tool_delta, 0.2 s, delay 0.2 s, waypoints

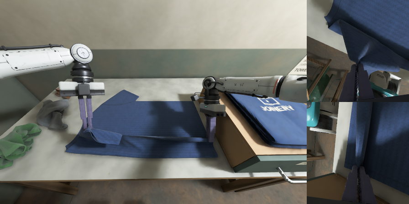R 268 455 233, 1 77 -64, 0 64 77, 4. L -252 335 223, 0 82 -57, 83 32 46, 4. Base. Head 0 43. Camera 1290, 0 68 73, 100 0 0

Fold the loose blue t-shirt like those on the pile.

R500500500500500500496 L542530498503496500497 B500500500 E499500
